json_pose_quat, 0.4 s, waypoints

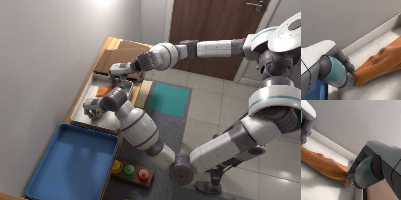R 770 64 411, 25 3 -97, 97 0 25, 0, tips 21 50 153, 26 63 154, 4 61 155. L 810 262 380, 5 -2 -100, -100 0 -5, 0, tips 18 -52 153, 31 -66 155, 6 -63 156. Base. Camera 420 898 1522, 10 -57 -82, -97 -23 4
{"right": {"position": [0.770, 0.064, 0.411], "rotation": [0.076, 0.702, 0.701, 0.100], "gripper": 0.000, "thumb": [0.021, 0.050, 0.153], "index": [0.026, 0.063, 0.154], "middle": [0.004, 0.061, 0.155]}, "left": {"position": [0.810, 0.262, 0.380], "rotation": [0.009, -0.705, 0.709, -0.025], "gripper": 0.000, "thumb": [0.018, -0.052, 0.153], "index": [0.031, -0.066, 0.155], "middle": [0.006, -0.063, 0.156]}, "base": [0.000, 0.000, 0.000]}

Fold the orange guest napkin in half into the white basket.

{"right": {"position": [0.751, 0.066, 0.390], "rotation": [0.056, 0.704, 0.704, 0.080], "thumb": [0.025, 0.082, 0.139], "index": [0.029, 0.045, 0.145], "middle": [0.007, 0.050, 0.149]}, "left": {"position": [0.828, 0.261, 0.374], "rotation": [0.006, -0.705, 0.709, -0.011], "thumb": [0.025, -0.083, 0.139], "index": [0.029, -0.045, 0.146], "middle": [0.007, -0.050, 0.148]}}
